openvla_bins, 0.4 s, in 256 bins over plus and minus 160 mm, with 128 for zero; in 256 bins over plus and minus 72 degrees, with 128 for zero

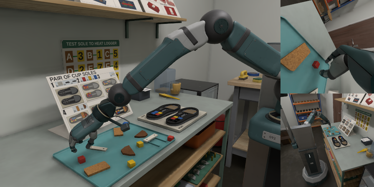R -204 188 721, -25 76 60, -84 14 -53, 17, tips 15 24 124, 15 69 126, 6 44 74. Base. Camera 422, 0 -97 -25

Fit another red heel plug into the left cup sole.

126 134 127 128 128 128 46 128 128 128 128 128 128 128 128 128 128 128 128
